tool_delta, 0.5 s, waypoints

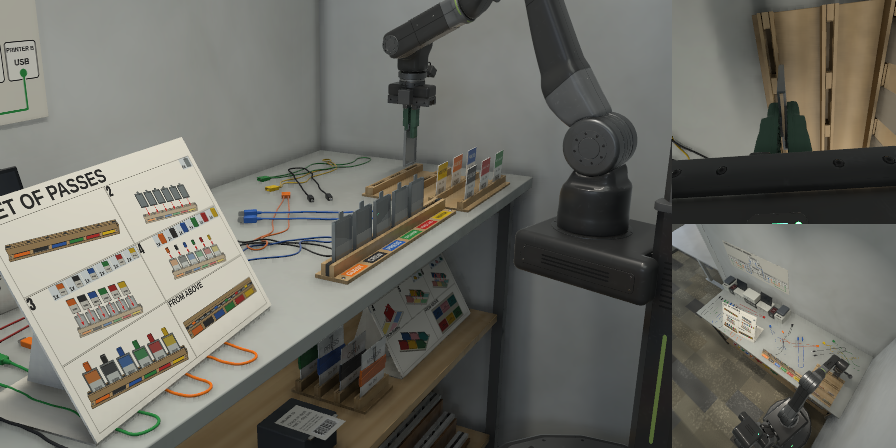R 186 389 1955, 0 100 1, 85 1 -53, 6. Base. Camera 1413, 0 31 95, 100 0 0

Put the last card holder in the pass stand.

R333594489500499504494 B500500500
